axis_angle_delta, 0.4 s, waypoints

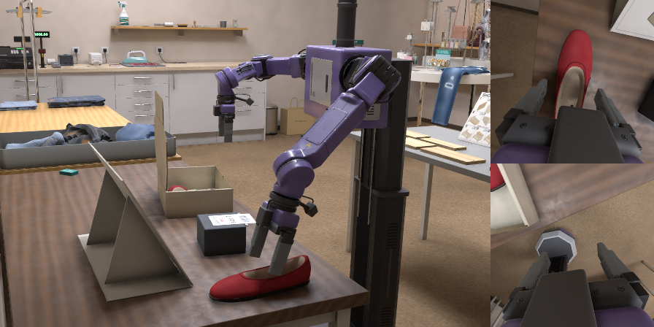R 400 -251 973, 1 -3 -100, -1 -100 3, 94. L 489 658 870, 30 6 -95, 18 -98 0, 94. Base. Camera 810 1801 1379, -22 -95 -24, -97 23 2

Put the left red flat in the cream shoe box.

right position: 0.0 0.0 0.0
left position: 0.3 0.0 -4.7; rotation: -0.30 0.56 -0.77 0.1; gripper: 5.4
base: 0.0 0.0 0.0
